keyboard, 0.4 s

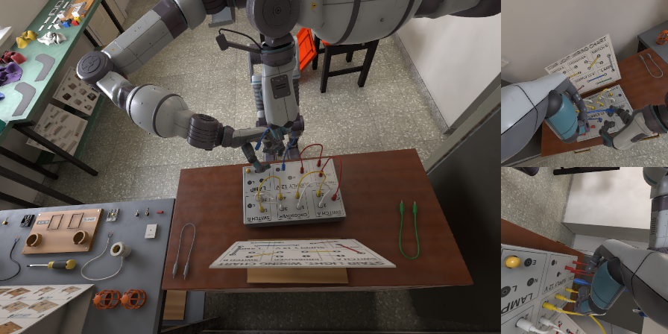R -19 650 380, 59 55 -59, 68 4 73, 24, tips 24 28 133, 25 89 135, 9 54 93. L -9 462 375, -5 97 24, -19 -25 95, 0, tips 24 -49 134, 28 -65 136, 9 -56 79. Base. Camera 799, -14 86 49, 99 16 0

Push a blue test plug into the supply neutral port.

R> d30 f10 s18 x7 thumb 0 2 0 index 0 -6 0
